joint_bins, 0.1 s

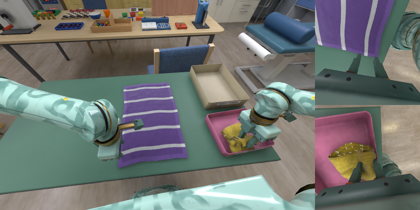R joints 90 89 -104 131 -128 101 -82, 270 -386 851, -26 -1 -96, -96 -4 26, 32. L joints 102 30 -109 137 106 -92 43, 307 101 884, 1 1 -100, -100 5 -1, 37. Torso joints 282. Base. Head -9 53. Camera 162 -12 1309, 59 -9 -80, -16 -99 0

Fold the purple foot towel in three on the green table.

129 134 130 135 127 132 126 74 128 128 128 128 128 128 128 86 128 128 128 128 128 128
